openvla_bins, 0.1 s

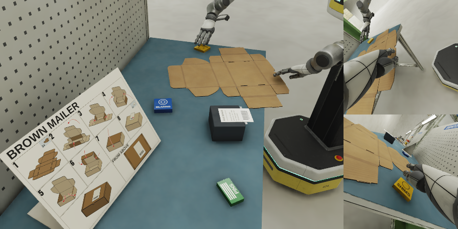R 201 -397 1553, -11 91 41, -39 34 -86, 39, tips 30 105 101, 29 155 105, 5 165 110, -19 157 105. L 566 -120 1220, 2 79 61, 40 55 -73, 40, tips 30 -104 101, 29 -155 104, 5 -165 110, -19 -156 105. Base. Camera 1540, 0 -77 -63

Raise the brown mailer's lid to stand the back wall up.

128 128 128 128 128 128 96 128 128 128 128 128 128 128 128 128 128 128 128 128 128 128 128 128 128 98 128 128 128 128 128 128 128 128 128 128 128 128 128 128 128
